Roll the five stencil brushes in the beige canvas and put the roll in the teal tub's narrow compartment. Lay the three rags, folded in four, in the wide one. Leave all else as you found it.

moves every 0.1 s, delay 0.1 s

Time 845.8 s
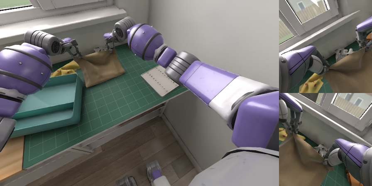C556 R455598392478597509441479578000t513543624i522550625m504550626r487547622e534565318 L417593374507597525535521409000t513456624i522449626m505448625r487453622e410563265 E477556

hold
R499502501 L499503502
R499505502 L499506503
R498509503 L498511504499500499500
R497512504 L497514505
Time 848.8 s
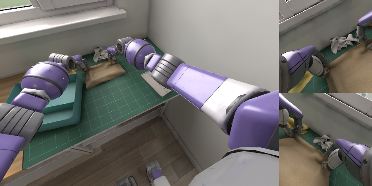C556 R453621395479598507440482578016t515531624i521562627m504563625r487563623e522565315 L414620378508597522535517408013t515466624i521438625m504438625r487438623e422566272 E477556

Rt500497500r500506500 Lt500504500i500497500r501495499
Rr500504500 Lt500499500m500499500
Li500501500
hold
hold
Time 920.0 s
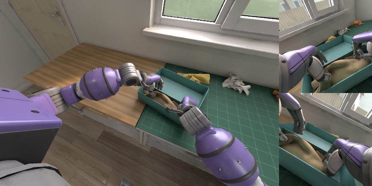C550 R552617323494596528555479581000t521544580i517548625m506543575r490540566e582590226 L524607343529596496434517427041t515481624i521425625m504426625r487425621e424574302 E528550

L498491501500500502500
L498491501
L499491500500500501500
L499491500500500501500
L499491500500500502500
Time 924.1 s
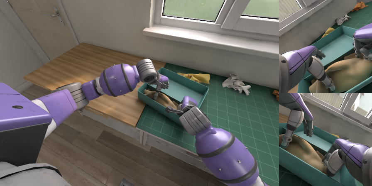C550 R549618323494596528555479581000t521544580i517548625m506543575r490540566e578591225 L527612345507600494434500425096t515511623i521396625m504395626r487395622e436576308 E528550

L499506500
L498505501
L497504502
L497502504
L496501505
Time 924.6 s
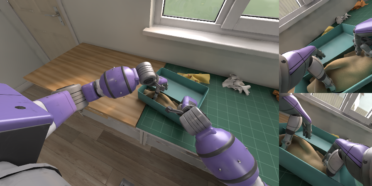C550 R552617323494596528555479581000t521544580i517548625m506543575r490540566e582590226 L530615346507600494434500425096t515511623i521396625m504395626r487395622e439576307 E528550

L495500505e496495502
L494500505
L495499505
L495500504
L495500505
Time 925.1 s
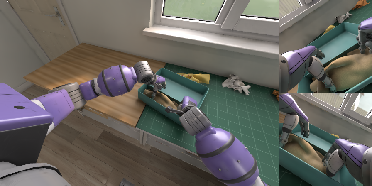C550 R553618323494596528555479581000t521544580i517548625m506543575r490540566e582590226 L528615348507600494434500425096t515511623i521396625m504395626r487395622e437575308 E528550

L495500505
L495500505
L496500506
L497500506
L498500507
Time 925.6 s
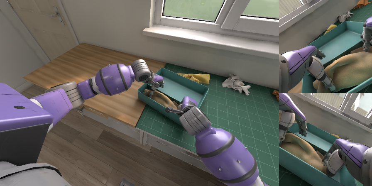C550 R552617323494596528555479581000t521544580i517548625m506543575r490540566e582590226 L525615351507600494434500425096t515511623i521396625m504395626r487395622e436574308 E528550

L499500507
L499500507
L500500507
L500500507
L500500507
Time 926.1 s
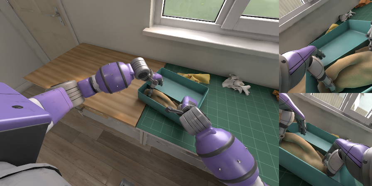C550 R552617323494596528555479581000t521544580i517548625m506543575r490540566e582590226 L524615354507600494434500425096t515511623i521396625m504395626r487395622e436573308 E528550

L500500507
L501500507
L502500507t500499500
L503500506
L504500506
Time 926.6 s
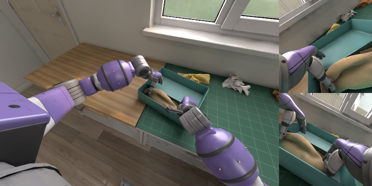C550 R553617323494596528555479581000t521544580i517548625m506543575r490540566e582590226 L525615358507600494434500425096t515512623i521396625m504395626r487395622e438572309 E528550

L504500506t499498501
L504500506
L504501506t499497501
L503501505
L503501504t500494502
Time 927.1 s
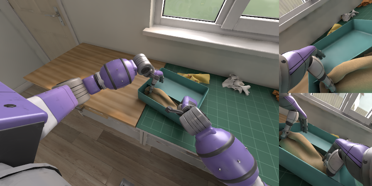C550 R553617323494596528555479581000t521544580i517548625m506543575r490540566e582590226 L527615361507600494434500425096t515514622i521396625m504395626r487395622e441572311 E528550

hold
Lt499492502
Lt499491502
Lt499491502
Lt499491502
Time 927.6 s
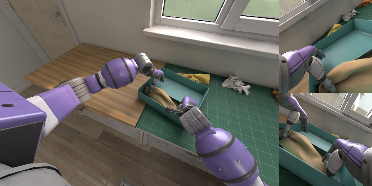C550 R553617323494596528555479581000t521544580i517548625m506543575r490540566e582590226 L528615362506600494434499425096t515513623i521396625m504395626r487395622e442572311 E528550

hold
Rt500501500 Lt499492502
hold
hold
Lt499493502
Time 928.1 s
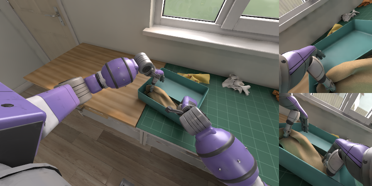C550 R553617323494596528555479581000t521545580i517548625m506543575r490540566e582590226 L528615362506600494434499425096t515510623i521396625m504395626r487395622e443572311 E528550

Rt500499500
hold
hold
hold
hold
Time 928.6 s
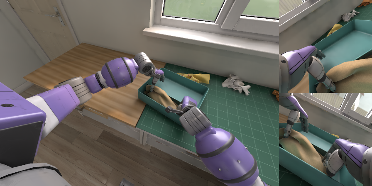C550 R553617323494596528555479581000t521544580i517548625m506543575r490540566e582590226 L528615362506600494434499425096t515510624i521396625m504395626r487395622e443572311 E528550

hold
R500499500 L499502499
R500497500 L499501499
R500494500 L499499499
R500492500499500501500 L499496498t499495501
R500492500 L498494497t499497500
R500492500499500501500 L498494498t499501500
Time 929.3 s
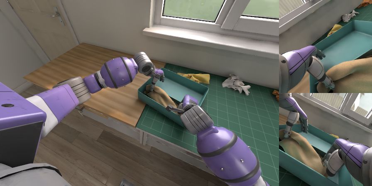C550 R553615323493596528555480581000t521544580i517548625m506543575r490540566e582590226 L527613361507600494434500425094t515505625i521396625m504395626r487395622e442571311 E528550

R500492500 L498493498t500505499
R500492500499500500500 L499493498t501505499
R500492499499499500500e505496505 L499493497
R501491498499500501500e506495504 L499492496
R502489498499500501500 L499491496
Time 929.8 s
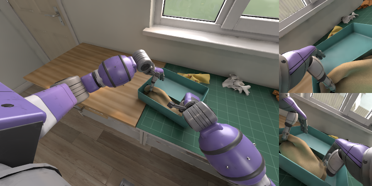C550 R552611322493596526554482582000t521544580i517548625m506543575r490540566e583589228 L526610360507600494434500424096t515510624i521396625m504395626r487395622e440571311 E528550

R502488497498500501500 L500490496
R503488496 L499491496
R503488496499500501500 L500489496
R503488496 L500489495
R504488495499500501500 L499490495
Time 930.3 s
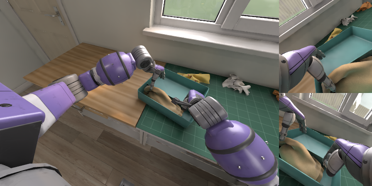C550 R554604321491597524555485582000t521544580i517548625m506543575r490540566e585586229 L526604358507600494434500425096t515510624i521396625m504395626r487395622e439569312 E528550

R506489494 L498492493
R506491493499500500500 L498494491
R508491491499499500500 L498495487501499499500
R510492489499499501500 L496497485e489499497
R511494488 L495499483501500499500
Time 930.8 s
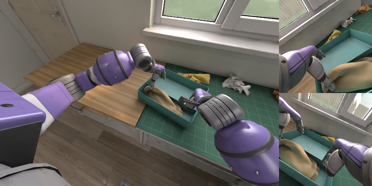C550 R553600317490597523555486583000t521544580i517548625m506543575r490540566e584585228 L521601353508600495435502424096t515510624i521396625m504395626r487395622e433569312 E528550

R511494488499499500500 L495499483501500499500
R511494488499499500500 L495500482501500499500
R511494488499499501500 L496500482
R511494488 L496500482501499499500
R511494488499499500500 L495500482501499499500
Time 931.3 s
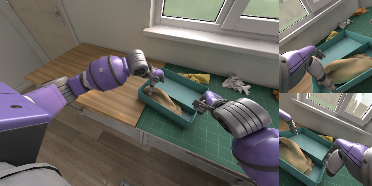C550 R563596310489597521553488584000t521544580i517548625m506543575r490540566e593582222 L523600344509600497435504424096t515510624i521396625m504395626r487395622e431569309 E528550

R511494488499499500500 L495500483501500499500
R510495489 L496500484501500499500
R509495490499500501500e510492490 L496500486
R506497493 L497500490
R504498497 L499500495500500500500
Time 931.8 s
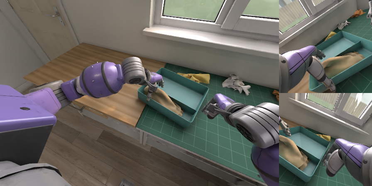C550 R568593305488597520553489584000t521544580i517548625m506543575r490540566e598579216 L520600336511599499436507423096t515510624i521396625m504395626r487395622e427571306 E528550

L500500498
hold
hold
L501502500
L502504500501500499500
L503506499501499499500
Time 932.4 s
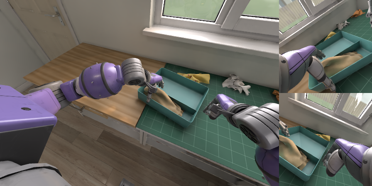C550 R568593304488597520553490584000t521544580i517548625m506543575r490540566e599578215 L521601335511599500436507423096t515510624i521396625m504395626r487395622e426571306 E528550

L504507499501499498500
L505508499500499498500
L505508499500499498500
L505508499501499498500
L504508499501499498500
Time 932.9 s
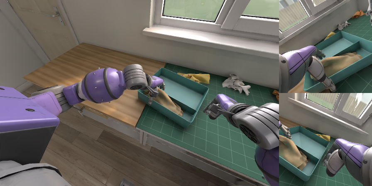C550 R568593304488597520553490584000t521544580i517548625m506543575r490540566e599578215 L523604334515599501438510422096t515510624i521396625m504395626r487395622e427574304 E528550

L504508499
L504508499500499499500
L503507499500499499500
L501506499
L500506499
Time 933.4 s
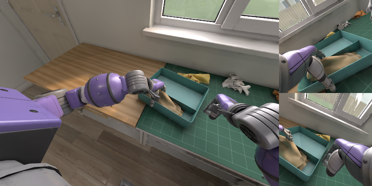C550 R568593304488597520553490584000t521544580i517548625m506543575r490540566e599578215 L525608334517599502439512422096t515510624i521396625m504395626r487395622e428576302 E528550

L500506498
L499506499
L499506499
L499506499
L499506499
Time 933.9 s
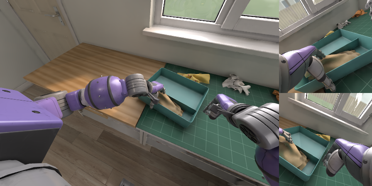C550 R568593304488597520553490584000t521544580i517548625m506543575r490540566e599578215 L525611333517599502439512422096t515510624i521396625m504395626r487395622e427578301 E528550

L499506499
L499505499
L500505500
L500504500e499499501
L500504500e499499501
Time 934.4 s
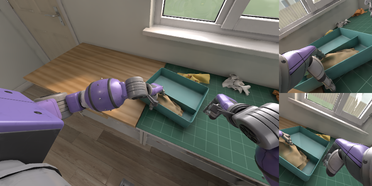C550 R568593304488597520553490584000t521544580i517548625m506543575r490540566e599578215 L524614333517599502439512421096t515510624i521396625m504395626r487395622e427578300 E528550

L500504500e499500499
L500505500e499501498
R500500500 L500505500e499501499
L500505500500500500500m500499499
L500505500
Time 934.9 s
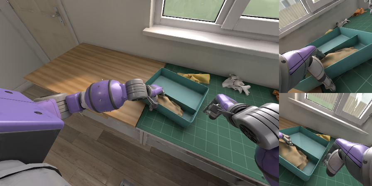C550 R568593304488597520553490584000t521544580i517548625m506543575r490540566e599578215 L524616333517598502439512422096t515510624i521396625m504396626r487395622e427578300 E528550

L500505500
L500505500
L500505501
hold
Lm500499501
hold
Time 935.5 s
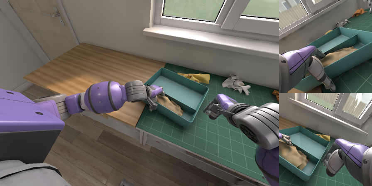C550 R568593304488597520553490584000t521544580i517548625m506543575r490540566e599578215 L524616333518598504439514422096t515510624i521396625m504396625r487395622e426579299 E528550

hold
L500504500
L499504499
L498504499
L498503498
L498500498
L498499497
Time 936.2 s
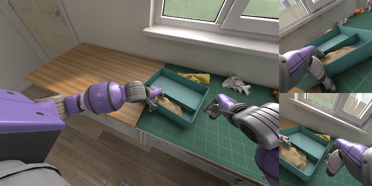C550 R564593304488597520553490584000t521544580i517548625m506543575r490540566e595579215 L520618332517598503439513422096t515510624i521396625m504395626r487395622e422579299 E528550

L497499497m500501500r500501500
L497498497
L498497497
L499496498
L500495499
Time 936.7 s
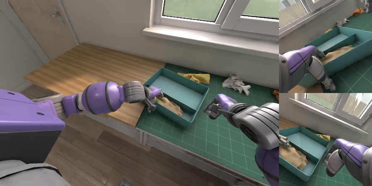C550 R568593304488597520553490584000t521544580i517548625m506543575r490540566e599578215 L522616330517599502439512422096t515510624i521396625m504396626r487395622e424578298 E528550

L500494500
L500494500
L500495501
L500495500
L500495500
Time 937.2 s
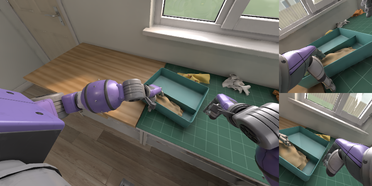C550 R568593304488597520553490584000t521544580i517548625m506543575r490540566e599578215 L522613330517599502439512422096t515510624i521396625m504396626r487395622e424578299 E528550

L500494500
L500494500
L500494500
L500493501
L500491501
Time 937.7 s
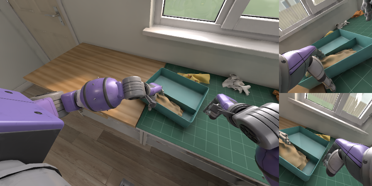C550 R568593304488597520553490584000t521544580i517548625m506543575r490540566e599578215 L522610330517599502439512422096t515510624i521396625m504396626r487395622e424577300 E528550

L499488501499500501500
L498487502
L498486503499500501500
L499485502498500501500
L499485502
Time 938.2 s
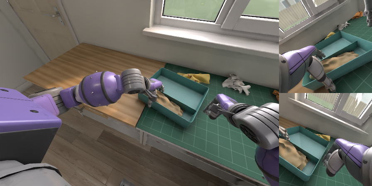C550 R568593304488597520553490584000t521544580i517548625m506543575r490540566e599578215 L522604331516599501439510421096t515510624i521396625m504396626r487395622e425575302 E528550

L499485502499500501500
L498487502499500501500
L498489502499500501500
L499492502499500501500
L500495501
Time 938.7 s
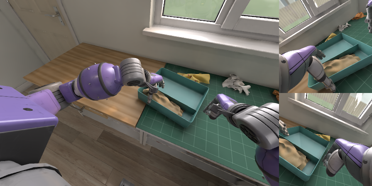C550 R568593304488597520553490584000t521544580i517548625m506543575r490540566e599578215 L521597332514599498439507421096t515510624i521396625m504396626r487395622e426572305 E528550

hold
L500500500
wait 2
B501497500
B501493500
B502487500
B504482500
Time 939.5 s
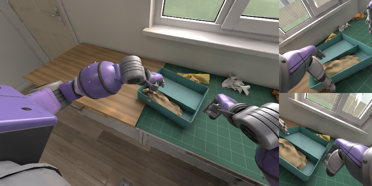C550 R565593304488597520553490584000t521544580i517548625m506543575r490540566e596579214 L517597332514599498439507421096t515510624i521396625m504396626r487395622e423572305 E528550

B505477500
B506473500
B506469499
B507466499
B507464500
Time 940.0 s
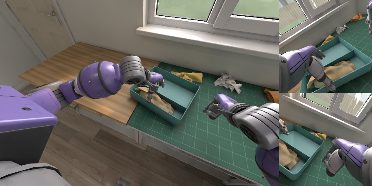C550 R571597302488597520553490584000t521544580i517548625m506543575r490540566e602582213 L524600330514599498439507421096t515510624i521396625m504396626r487395622e429575304 E528550

B508462500
B508462500
B508462499
B508463500
B508464500
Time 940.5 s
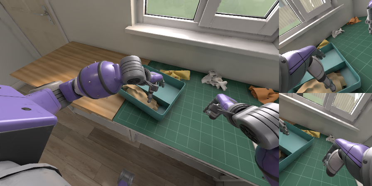C550 R569594304487597520553490584000t521544580i517548625m506543575r490540566e600579215 L521597332514599498439507421096t515510624i521396625m504396626r487395622e427572305 E528550

B507466500
B506470499
B505474499
B504479500
B503484500
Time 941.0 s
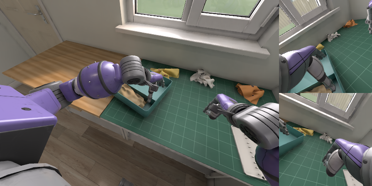C550 R566592304487597520552490585000t521544580i517548625m506543575r490540566e597578215 L518596332514599498440507421096t515510624i521396625m504396626r487395622e424570305 E528550

B502488500
B502493500
hold
hold
hold
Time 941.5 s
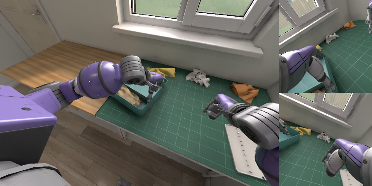C550 R564593306487597520553490584000t521544580i517548625m506543575r490540566e595579217 L517597334514599498439507421096t515510624i521396625m504396626r487395622e422572307 E528550

hold
hold
hold
hold
E498499
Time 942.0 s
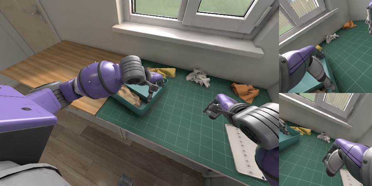C550 R565596307488597520553490584000t521544580i517548625m506543575r490540566e596582218 L518600335514599498439507421096t515510624i521396625m504396626r487395622e424575309 E528550

E481494
E453484
E425475
E413471
E422474
hold
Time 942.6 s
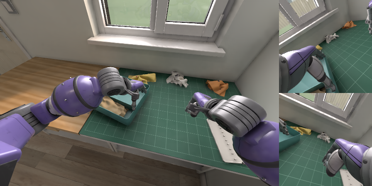C546 R549593314484597517535490593000t521544580i517548625m506543575r490540566e597578232 L497596332514599501455507411096t515510624i521396625m504396626r487395622e410571288 E514545

hold
hold
hold
hold
hold
hold
